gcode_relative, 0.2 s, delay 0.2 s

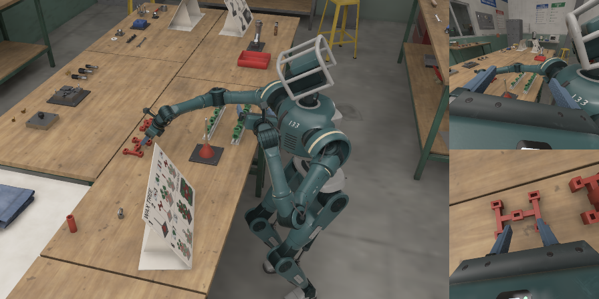R 643 -428 54, 47 -34 -81, -60 -80 -1, 52. L 310 74 442, -20 -98 -7, -95 21 -22, 110. Base. Camera 917 1317 1283, -29 -75 -60, -93 36 1

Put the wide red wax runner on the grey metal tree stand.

T1 G91 G1 X-3.7 Y-5.7 Z-12.5
